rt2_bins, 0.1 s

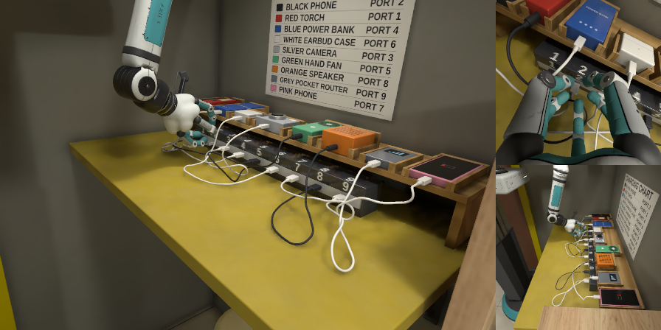R 536 83 70, 82 20 -54, -14 -84 -52, 33, tips 0 -24 147, 24 -8 146, 14 20 146, -15 20 147, -24 -7 147. Base. Camera 38 -675 300, 62 71 -34, 77 -64 5

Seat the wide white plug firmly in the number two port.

0 131 128 126 128 126 127 201 128 128 128 128 128 128 128 128 128 128 128 128 128 128 128 128 128 128
